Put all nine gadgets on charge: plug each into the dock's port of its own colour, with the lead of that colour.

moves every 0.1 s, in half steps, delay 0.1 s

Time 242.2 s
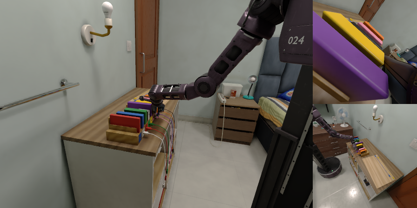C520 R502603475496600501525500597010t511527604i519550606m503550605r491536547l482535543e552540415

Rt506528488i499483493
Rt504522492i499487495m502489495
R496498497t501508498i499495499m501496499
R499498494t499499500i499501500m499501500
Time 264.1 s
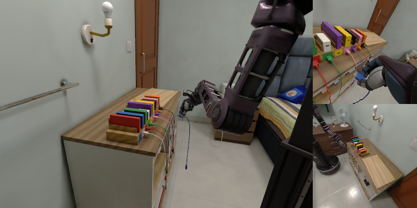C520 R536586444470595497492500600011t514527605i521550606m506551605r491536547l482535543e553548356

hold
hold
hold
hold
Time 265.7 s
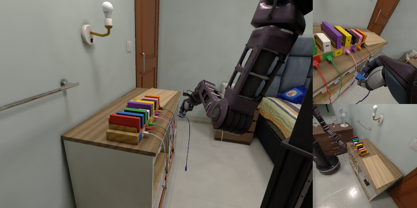C520 R536586444470595497492500600011t513527605i520550606m505551605r491536547l482535543e553548356

hold
hold
hold
hold
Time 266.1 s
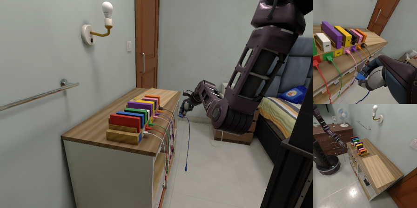C520 R536586444470595497492500600011t513527605i520550606m505551606r491536547l482535543e553548356

R469510474499508494500
R438522451499516488500
R424528441500520486500
R424528441500520486500
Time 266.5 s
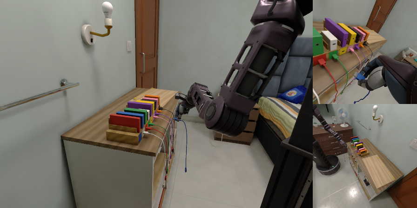C520 R528590438475597499500501600011t512527605i520550606m505551606r491536547l482535543e546546350

R427528442500520486500
R427528444500520486500
R427528444498520486500
R429528446498520484500
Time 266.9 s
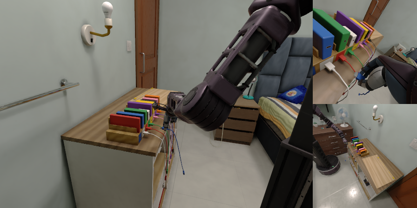C520 R512596426485599502515500599011t512527605i520550606m505551606r491536547l482535543e529535339

R427526446498518486500e428430503
R427524450499516488500e465464506
R440516471501512492500e492494513
R457508493501506494500
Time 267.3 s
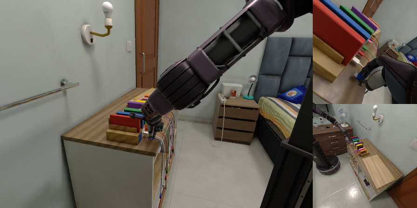C520 R496602415494600502527500596011t512527605i520550606m505551606r491536547l482535543e515522339

R476502503
R490500503
hold
R500498500
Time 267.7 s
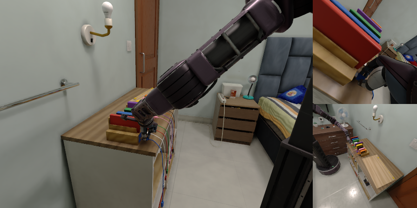C520 R491603416496600502529499596011t512527605i520550606m505551606r491536547l482535543e515523342

hold
hold
hold
hold
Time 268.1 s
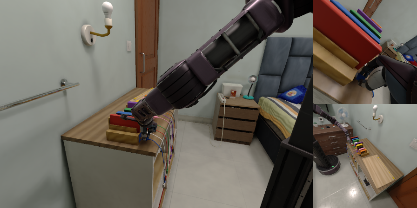C520 R491603416496600502529499596011t512527605i520550606m505551606r491536547l482535543e515523342

hold
R504498500
hold
hold
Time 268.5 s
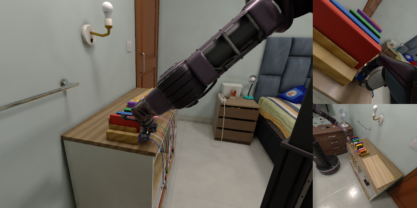C520 R491603416496600502529499596011t512527605i520550606m505551606r491536547l482535543e515523342

hold
hold
hold
R498500500t503522491i498487495m499491495
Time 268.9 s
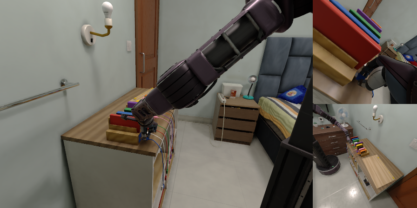C520 R491603416496600502529499596011t512527605i520550606m505551606r491536547l482535543e515523342

R496500500
R494498501
R496498500
R498498500
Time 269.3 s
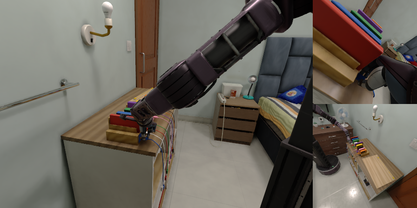C520 R490603416496600502529499596010t512527605i520550606m504551605r491536547l482535543e515523343

hold
R500496502
hold
R498496498
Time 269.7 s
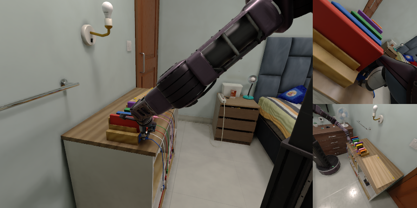C520 R490602417496600502529499596011t512527605i520550606m504551605r491536547l482535543e515523343

R497498494
R499500492
R499502494
R498504496
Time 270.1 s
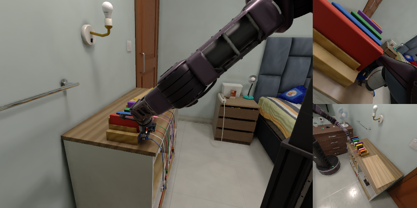C520 R490602416496600502529499596010t512528604i520550606m504551605r491536547l482535543e515523343

R498504498
R500502500
R500502502
R500500504
